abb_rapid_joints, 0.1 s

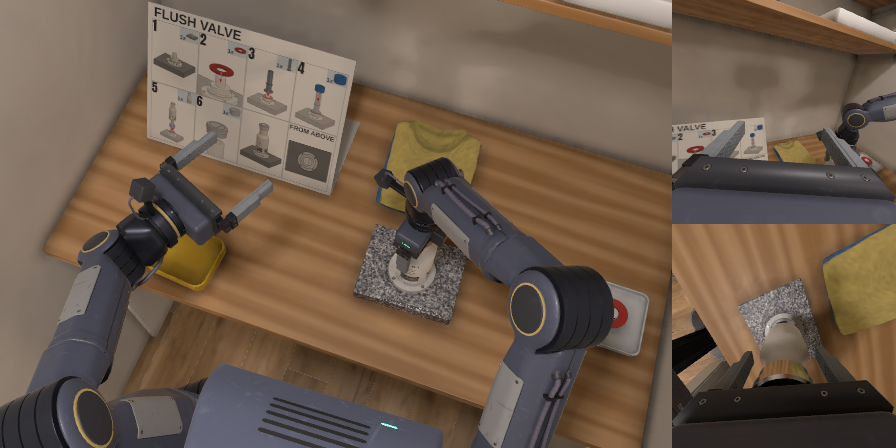R joints -23 47 6 86 -26 59 149, 480 0 155, 0 0 -100, 96 -26 0, 88. L joints 33 -19 -4 134 90 56 51, 398 277 413, 91 -41 -7, -41 -91 2, 110. Torso joints 537. Camera -38 -40 1310, 40 15 -91, 34 -94 -1
T_ROB_R: MoveAbsJ [-23.4,47.2,6.3,86.4,-25.9,59.3,149.4], vmax, fine, tool0;
T_ROB_R: g_MoveTo 88.0;
T_ROB_L: MoveAbsJ [33.3,-19.1,-4.2,133.9,90.4,56.4,50.7], vmax, fine, tool0;
T_ROB_L: g_MoveTo 110.0;
Set_torso [536.8];

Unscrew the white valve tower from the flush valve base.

T_ROB_R: g_MoveTo 48.0;
